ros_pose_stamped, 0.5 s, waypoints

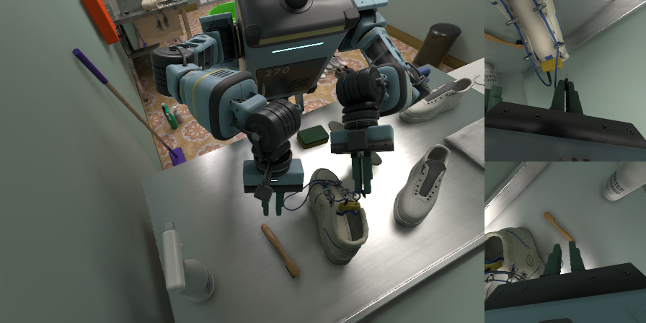R 665 -213 1076, 26 -6 -96, -19 -98 0, 16. L 679 -27 1118, 82 -18 -55, 47 77 44, 5. Base. Camera 886 -278 1560, -60 4 -80, 17 98 -8
right_pose: {position: {x: 0.6654, y: -0.2132, z: 1.0759}, orientation: {x: 0.986, y: -0.096, z: 0.134, w: 0.015}}
right_gripper: {position: 0.0160}
left_pose: {position: {x: 0.6786, y: -0.0274, z: 1.1177}, orientation: {x: 0.330, y: 0.816, z: 0.079, w: 0.468}}
left_gripper: {position: 0.0051}
base: {forward: 0.0000, left: 0.0000, turn_left: 0.000}

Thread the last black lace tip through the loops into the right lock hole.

right_pose: {position: {x: 0.6654, y: -0.2129, z: 1.0760}, orientation: {x: 0.986, y: -0.096, z: 0.134, w: 0.015}}
left_pose: {position: {x: 0.6857, y: -0.0322, z: 1.1106}, orientation: {x: 0.083, y: 0.885, z: -0.037, w: 0.457}}
left_gripper: {position: 0.0001}
base: {forward: -0.0001, left: -0.0003, turn_left: 0.000}
